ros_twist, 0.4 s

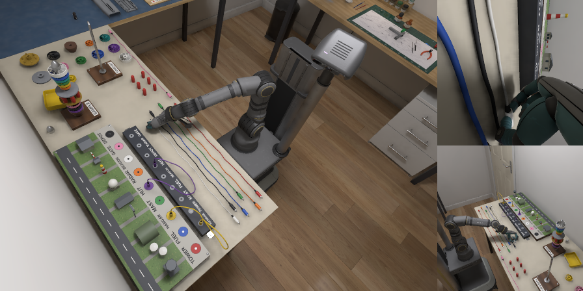R 455 -241 2, -1 -67 -75, 100 -2 0, 2, tips 15 29 90, 15 49 91, 5 37 56. Base. Camera 805 411 987, -43 -33 -84, -75 65 13

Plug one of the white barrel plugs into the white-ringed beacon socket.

twist: {linear: {x: 0.022, y: 0.013, z: 0.093}, angular: {x: 0.35, y: -0.15, z: -0.14}}
gripper: {position: 0.000}
thumb: {thumb_x: 0.001, thumb_y: -0.007, thumb_z: 0.004}
index: {index_x: 0.000, index_y: 0.006, index_z: 0.004}
middle: {middle_x: 0.000, middle_y: 0.003, middle_z: -0.004}
cmd_vel: {linear: {x: 0.000, y: 0.000}, angular: {z: 0.000}}
